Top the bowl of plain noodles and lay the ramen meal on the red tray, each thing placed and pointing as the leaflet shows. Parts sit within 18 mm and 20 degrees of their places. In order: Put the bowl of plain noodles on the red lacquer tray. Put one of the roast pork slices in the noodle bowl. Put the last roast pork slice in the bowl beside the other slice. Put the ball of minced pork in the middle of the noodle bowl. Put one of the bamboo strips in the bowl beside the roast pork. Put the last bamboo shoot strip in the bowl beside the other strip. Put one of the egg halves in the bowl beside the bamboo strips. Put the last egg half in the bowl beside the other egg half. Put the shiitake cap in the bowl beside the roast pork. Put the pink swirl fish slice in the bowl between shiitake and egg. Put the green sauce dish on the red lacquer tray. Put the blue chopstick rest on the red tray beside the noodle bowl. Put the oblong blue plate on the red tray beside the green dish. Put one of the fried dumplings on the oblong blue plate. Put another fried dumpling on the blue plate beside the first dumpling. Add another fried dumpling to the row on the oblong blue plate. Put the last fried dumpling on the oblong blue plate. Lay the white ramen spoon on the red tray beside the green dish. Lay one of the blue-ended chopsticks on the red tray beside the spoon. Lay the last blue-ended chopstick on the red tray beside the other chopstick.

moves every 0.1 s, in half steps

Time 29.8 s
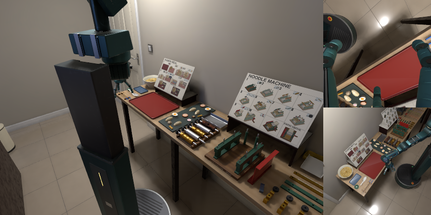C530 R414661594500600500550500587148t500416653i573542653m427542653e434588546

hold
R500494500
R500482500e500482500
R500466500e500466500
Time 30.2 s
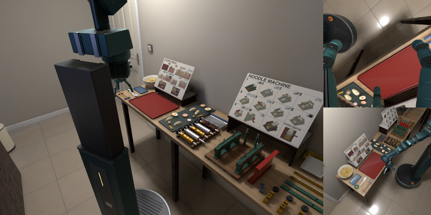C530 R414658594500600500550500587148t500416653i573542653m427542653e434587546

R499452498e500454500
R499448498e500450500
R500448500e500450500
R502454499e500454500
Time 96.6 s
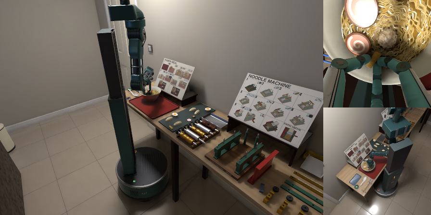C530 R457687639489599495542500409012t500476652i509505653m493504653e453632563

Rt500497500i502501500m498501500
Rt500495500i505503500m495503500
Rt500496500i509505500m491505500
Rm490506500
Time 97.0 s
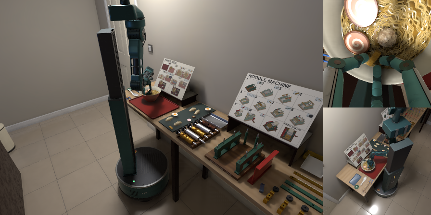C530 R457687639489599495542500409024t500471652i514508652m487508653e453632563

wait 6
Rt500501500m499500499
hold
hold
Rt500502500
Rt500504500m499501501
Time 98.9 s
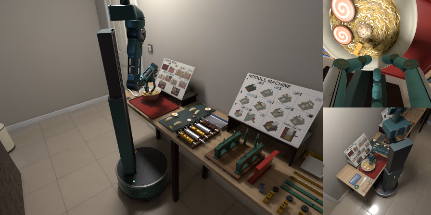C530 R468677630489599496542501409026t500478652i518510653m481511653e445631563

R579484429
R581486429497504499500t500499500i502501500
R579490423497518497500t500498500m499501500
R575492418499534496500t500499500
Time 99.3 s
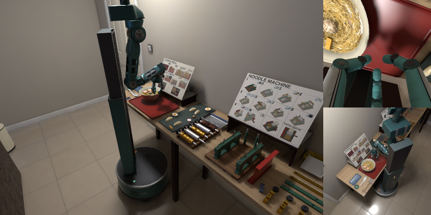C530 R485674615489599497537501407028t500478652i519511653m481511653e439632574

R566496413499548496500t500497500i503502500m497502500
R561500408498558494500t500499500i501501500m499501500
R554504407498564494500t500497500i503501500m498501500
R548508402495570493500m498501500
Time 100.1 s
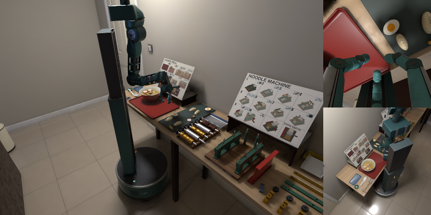C530 R505677574497600504446501416036t500474652i523513653m477513653e443633592

R516528395494564496500
R509530395492558496500
R505530396493546498500
R505530394496532499500
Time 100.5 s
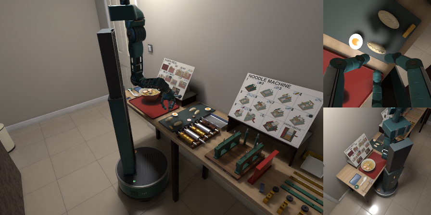C530 R507682555500600502418501443036t500474652i523513653m477513653e450634591

R505530396497518499500
R506528402
R505524420
R502518440
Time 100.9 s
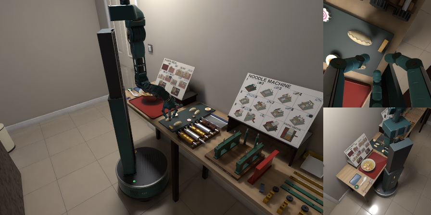C530 R508688534501600501412501452036t500474652i523513653m477513653e459635580

R501510466
hold
R500500500498500501500
hold
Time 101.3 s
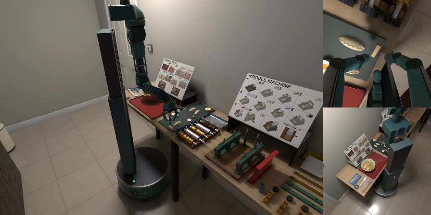C530 R509690528500600500412501452036t500474652i523513653m477513653e461634577

hold
R500518500
R502544499
R501558502
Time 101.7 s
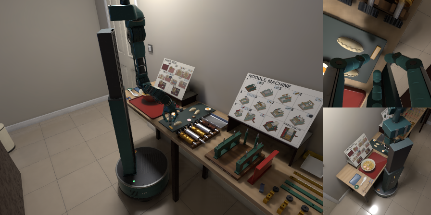C530 R509694528500600500412500452036t500474652i523513653m477513653e461634576

R501556502
R500544500
R500530500
R500516500
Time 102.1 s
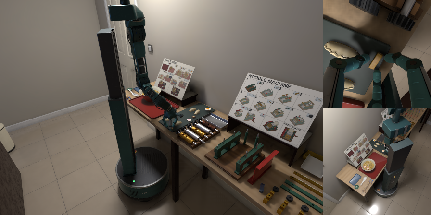C530 R509704528500600500412500452036t500474652i523513653m477513653e462634576

R500506500
hold
R500506500t500501500i499500500
Rt500505500i496498500m504498500
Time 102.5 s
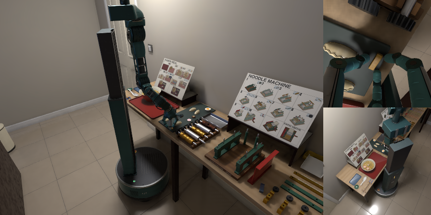C530 R509704528500600500412500452036t500474652i522513652m477513652e462634576

hold
Rt500505500i496498500
Rt500504500i496498500m503498500
Rt500504500i496498500m503498500
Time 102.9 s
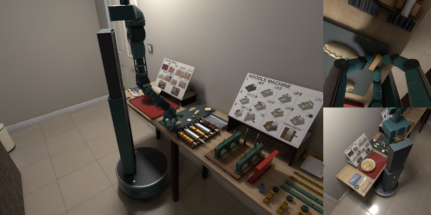C530 R509704528501600500412500452025t500480652i518510652m481511652e462634576

Rt500504500
Rt500504500i496498500m503498500
Rt500499500m503498500
Rt500499500i501500500m503498500
Rm504498500
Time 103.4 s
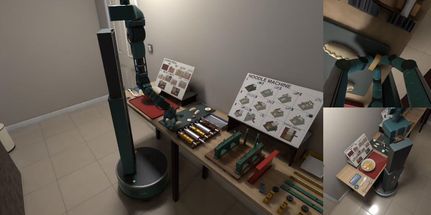C530 R509704528501600500412501452020t500481652i515509652m484509652e462634576

hold
Rm504498500
Rt500501500i499499500m501500500
Rt500504499i495497498m503498498
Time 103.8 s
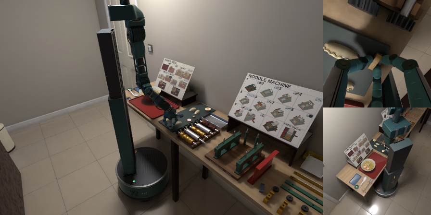C530 R509704528500600500412500452019t500481652i516509652m486508652e462634575

hold
Rm503498498
hold
hold
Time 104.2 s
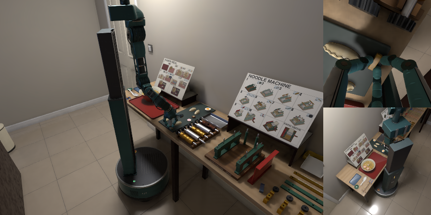C530 R509704528501600500412501452017t500482652i514508651m487508651e462634576

R498480513501498502500
R498458530501492502500
R496450559501480502500t500504498i499499499
R491458588501470502500
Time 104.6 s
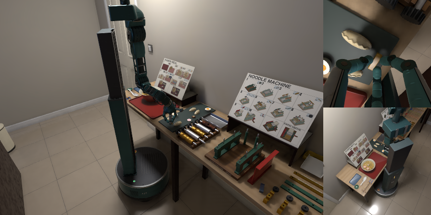C530 R508696537500600501418500443016t500482652i513508651m487508651e459635580

R488466604503462501500
R490470608503456501500
R489472606503450503500
R489474606503446503500i500499500
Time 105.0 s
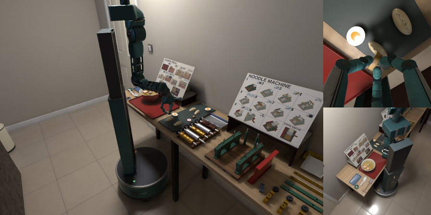C530 R506690557498600501437499422016t500482652i513508651m487508651e451634590

R486476605503442503500i500499500m501498499
R483476606503440503500i500499500m501498499
R478476605503438503500t500504498i500498500m501498500
R474476605504438505500i500498500m501498500
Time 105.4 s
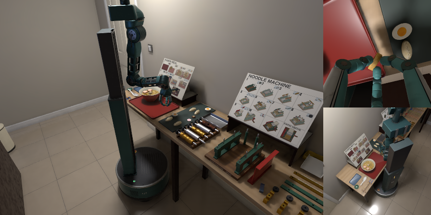C530 R502684582495600500482499402016t500482652i514508651m487508651e441633590

R469478603504436505500i500498500m501497500
R462480601504436505500i500498500m502497499
R455480599501438504500i500498500m502497499
R448482597501440504500i500498500m501497499
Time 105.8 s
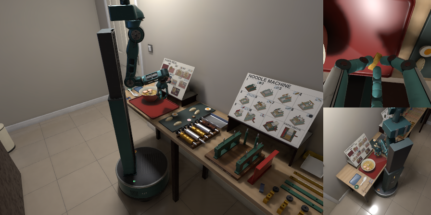C530 R493680603493600496528498404016t500482652i514508651m487508652e437632581

R439484592502442506500i500498500m501497499
R432486588502444506500i500498500m501497499
R425488582501446504500i500498500m501497499
R422492579501450504500i500498500m501497499
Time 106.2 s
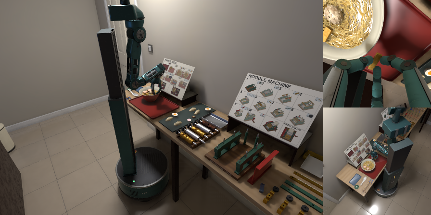C530 R478677621493599492564498423016t500482652i514508652m487508652e442632571

R419498578501456504500i500498499m501497499
R422508574501464504500i500498499m501497499
R439530560501474504500i500498499m501497499
R456548543501484504500i500498500m501497499
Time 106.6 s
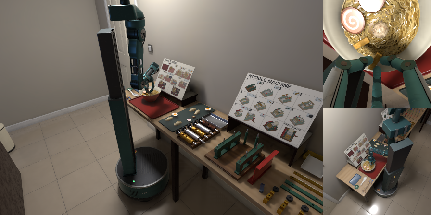C530 R463681634494599490581499441016t500482652i514508651m487508652e452634571

R478548523i500498500m501497499
R494536506t500503499i500499500m501498499
R500520500t500501500m500499500
Rt500499500i501500500m499500500
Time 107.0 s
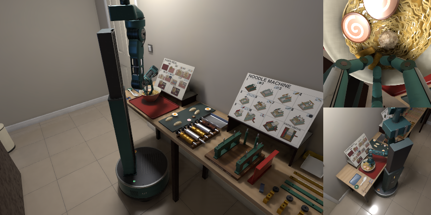C530 R462688636493599490581500442017t500481652i514508652m487508652e453634571

Rt500499500i501501500m499501500
Rt500498500i502501500m498501500
Ri502501500
hold
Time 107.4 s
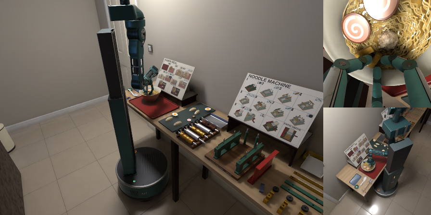C530 R462688636493599490581500442020t500479652i515509652m485509652e453634571

Ri501501500m499501500
Ri502501500m497502500
hold
Ri502501501
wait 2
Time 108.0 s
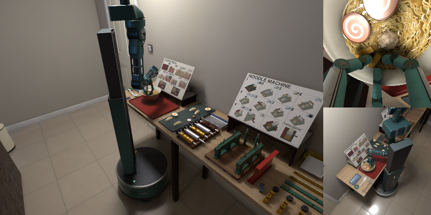C530 R462688636493599490581500442025t500479652i518510652m482510652e453634571

R508474497500502500500t500499500i501501500m499501500
R518448491500506500500t500497500i503502500m497502500
R548446472502516499500t500497500
R575462454501526497500t500497500
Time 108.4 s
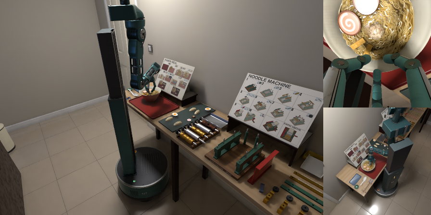C530 R469678632493599492576501435031t500476652i521512652m479512652e451634571

R590480442499534498500t500495500i504502500m496502500
R595492439499540498500t500497500i503501500m497502500
R597498440501544497500t500493500i506504500m494504500
R599500439501548496500t500498500i503502500m497502500
